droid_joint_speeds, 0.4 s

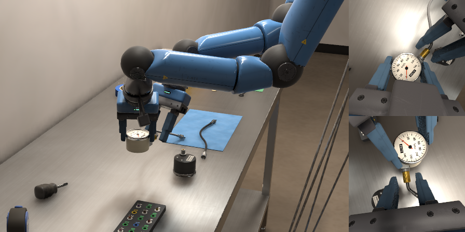R joints -42 29 56 18 -56 136, 504 247 102, 18 51 -84, 98 -20 9, 36. L joints 22 16 81 23 -98 -90, 532 304 119, 13 -37 -92, -95 -32 0, 59. Torso joints 845. Camera 81 1539 665, 26 -90 -35, -96 -29 4

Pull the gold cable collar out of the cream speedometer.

[0.00, 0.02, -0.05, 0.00, 0.03, -0.01, 1.00, 0.00, 0.00, -0.01, 0.00, 0.00, 0.00, 0.48, 0.000]
